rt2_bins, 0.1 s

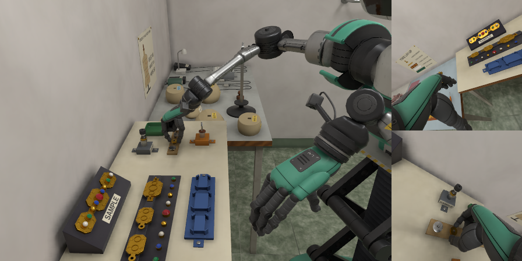R 566 -405 847, -1 0 -100, 84 -55 -1, 10, tips 15 28 125, 16 64 126, 7 44 68, -10 41 60, -21 40 54. L 457 180 993, 0 0 -100, -100 0 0, 96, tips 15 12 123, 21 -106 124, 4 -106 125, -12 -107 122, -28 -104 102. Base. Camera 696 551 1388, -19 -86 -47, -97 24 -5

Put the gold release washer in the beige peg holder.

0 128 128 128 128 128 128 209 128 125 128 128 131 128 128 128 130 128 128 130 128 128 130 128 128 128 128 128 128 0 128 128 128 128 128 128 128 128 128 128 128 128 128 128 128 128 128 128
